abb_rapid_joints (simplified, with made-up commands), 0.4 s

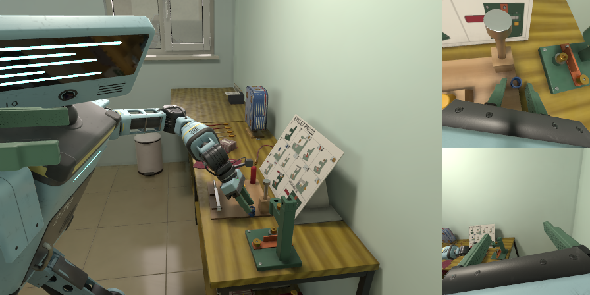R joints 29 78 78 129 -77 74 21, 333 -393 1317, 93 37 -7, 37 -93 2, 110. L joints 109 49 -93 108 -130 59 56, 602 207 825, 56 -14 -82, -24 -97 0, 39. Torso joints 363. Base. Camera 512 -693 1431, -1 92 -40, 100 1 1
T_ROB_R: MoveAbsJ [28.8,77.9,77.6,129.4,-76.9,73.7,20.7], v10, fine, tool0;
T_ROB_R: g_MoveTo 110.0;
T_ROB_L: MoveAbsJ [108.9,49.0,-92.6,108.0,-129.5,59.1,56.5], v10, fine, tool0;
T_ROB_L: g_MoveTo 39.2;
Set_torso [362.9];
Set_base [0.0,0.0,0.0];

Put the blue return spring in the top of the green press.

T_ROB_L: MoveAbsJ [107.2,47.1,-92.8,104.3,-130.5,57.2,55.7], v60, fine, tool0;
Set_base [0.1,0.0,0.0];
